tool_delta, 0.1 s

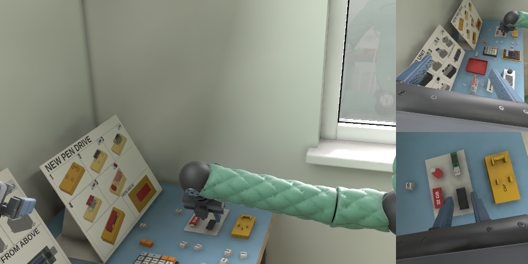R 17 680 1126, 17 84 52, 95 0 -32, 33. L -299 286 556, -9 50 86, 93 35 -11, 110. Camera 727, -1 35 94, 100 3 0

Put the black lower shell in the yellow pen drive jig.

R500500503500500500500 L500500500500500500500
